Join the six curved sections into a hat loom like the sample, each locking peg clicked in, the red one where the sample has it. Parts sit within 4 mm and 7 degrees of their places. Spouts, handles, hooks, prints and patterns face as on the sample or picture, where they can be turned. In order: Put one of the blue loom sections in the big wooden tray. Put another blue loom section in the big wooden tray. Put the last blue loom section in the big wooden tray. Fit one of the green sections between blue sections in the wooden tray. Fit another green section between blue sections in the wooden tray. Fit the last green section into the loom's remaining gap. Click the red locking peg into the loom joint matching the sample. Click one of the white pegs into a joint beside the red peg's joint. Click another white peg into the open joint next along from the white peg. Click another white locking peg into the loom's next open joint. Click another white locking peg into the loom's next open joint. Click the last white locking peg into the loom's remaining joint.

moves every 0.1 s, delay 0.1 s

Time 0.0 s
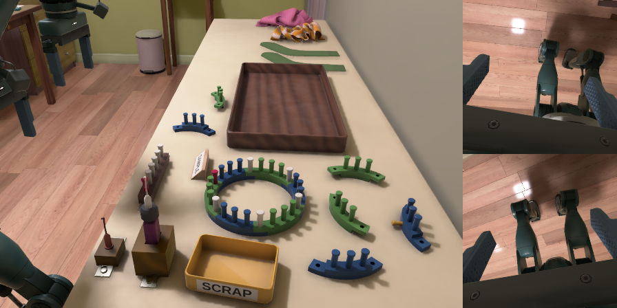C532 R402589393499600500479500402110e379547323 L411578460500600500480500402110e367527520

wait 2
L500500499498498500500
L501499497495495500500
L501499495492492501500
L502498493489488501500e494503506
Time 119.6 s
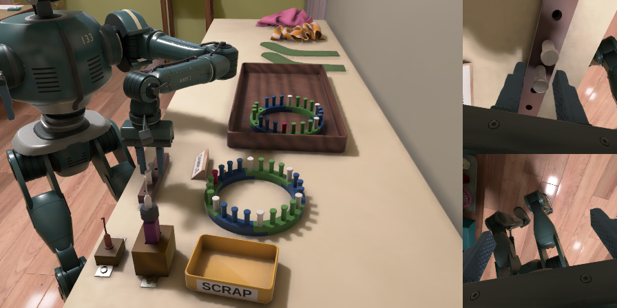C532 R374588418499600500409500459110e307560400 L451633442500600500400500506032e494584504

hold
hold
hold
hold
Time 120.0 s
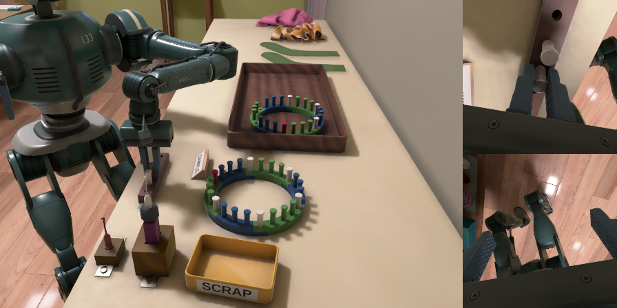C532 R374588418499600500409500459110e307560400 L451633442500600500400500506014e494584504

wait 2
L500492500
L500483500
L500474500
L501469502
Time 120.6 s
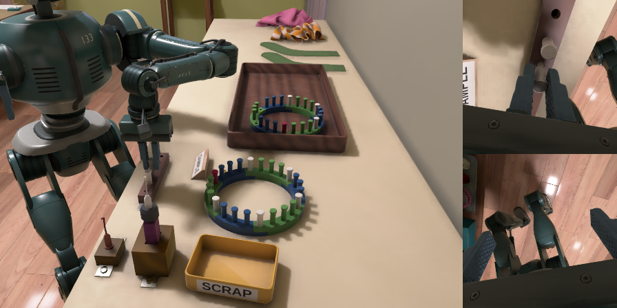C532 R374588418499600500409500459110e307560400 L451629442500600500400500506014e494582504

L507465510500502500500
L515467520500505500500e511482522
L524479532500507501500
L530491539501508501500
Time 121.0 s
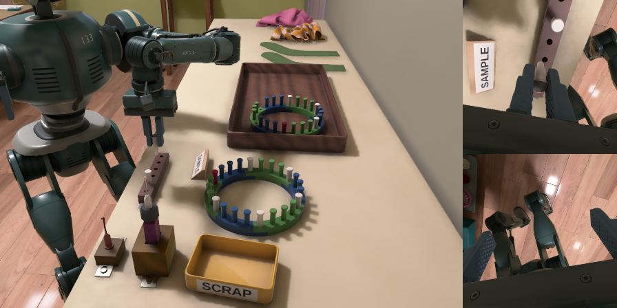C532 R374588418499600500409500459110e307561400 L456615447500600499401501511014e496576508

L533498543501509500500
L534499543501509499500
L533499543500509500500
L533499543500509500500
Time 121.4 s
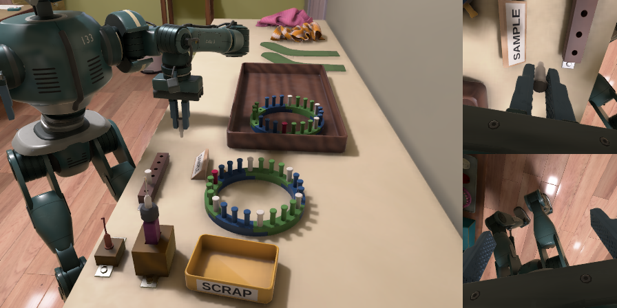C532 R374588418500600500409500459110e307561400 L470613465500600499403500523014e503576528

L533500543501509500500
L533500543501509500500e497499553
L532500543501509500500
L532500543500509500500
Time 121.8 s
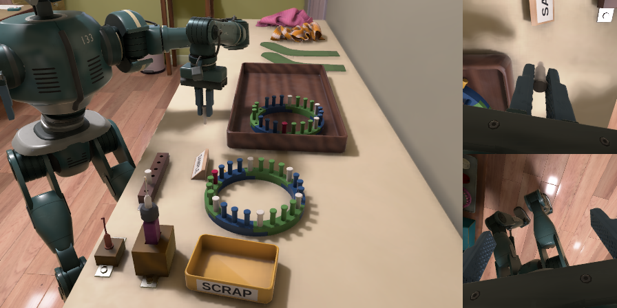C532 R374588418500600500409500459110e307561400 L484613483500600500407500536014e504578551

L533501543500509500500
L533501543500509500500
L533501543501509499500
L533502543501509499500
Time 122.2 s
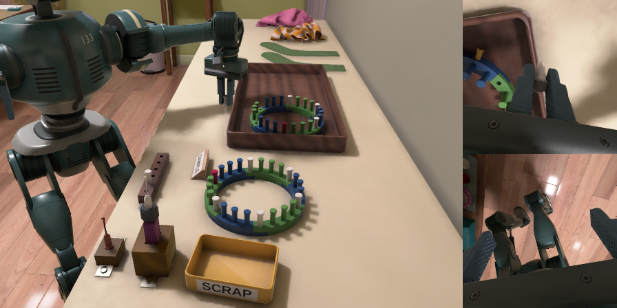C532 R374588418500600500409500459110e307561400 L498614502499600499412500548014e498579573

L533503542500509500500
L533502542500509500500
L533502543500509499500
L532503542500509499500
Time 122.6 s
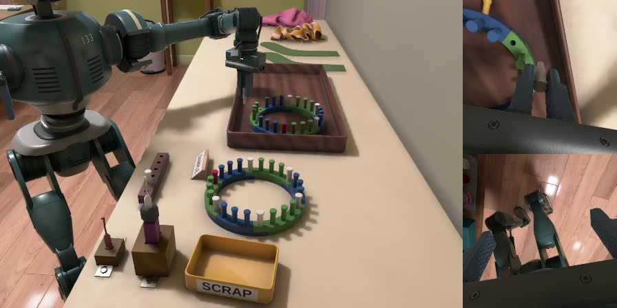C532 R374588418500600500409500459110e307561400 L512615520500600500419500559014e490578588

L529506537500508500500
L523509531501507500500
L515515520
L508521510500502499500
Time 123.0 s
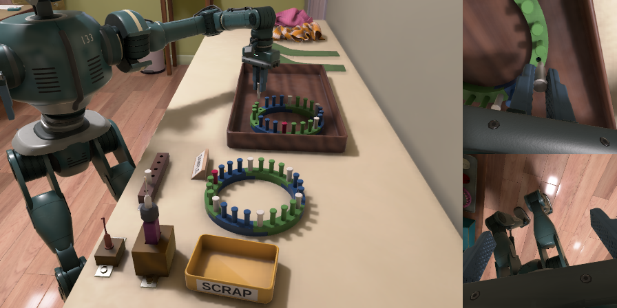C532 R374588418499600500409500459110e307561400 L524618534500600500426500567014e483578596

L503522503
L500519500
L500511499
L500504500
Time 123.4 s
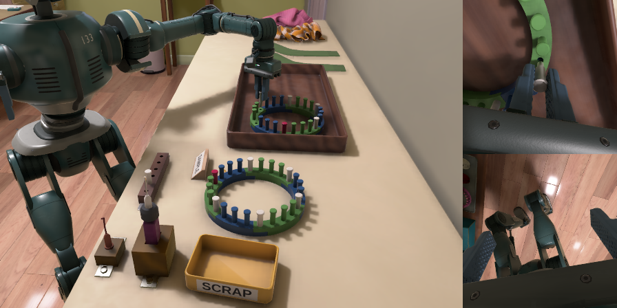C532 R374588418499600500409500459110e307561400 L525626536500600500427500568014e482577598

hold
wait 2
L500502499
L500504499499500500500
L500505500
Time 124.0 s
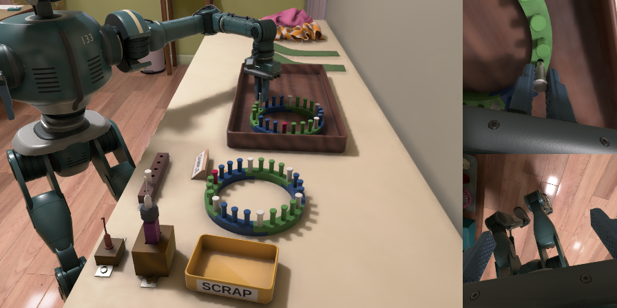C532 R374588418499600500409500459110e307561400 L525627536500600500427501568014e481577598

L500505500
L500506500
L500506500
L500505500
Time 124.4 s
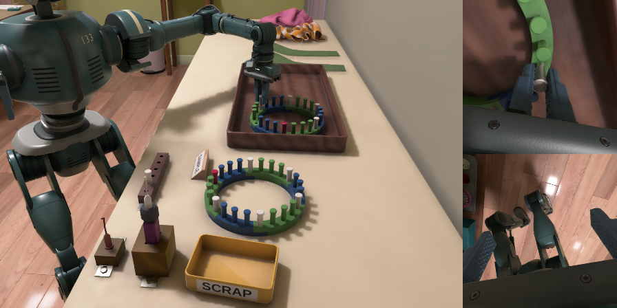C532 R374588418499600500409500459110e307561400 L525629535500600499427501568014e481577598

L500506501
L500506500
Le501504501
hold
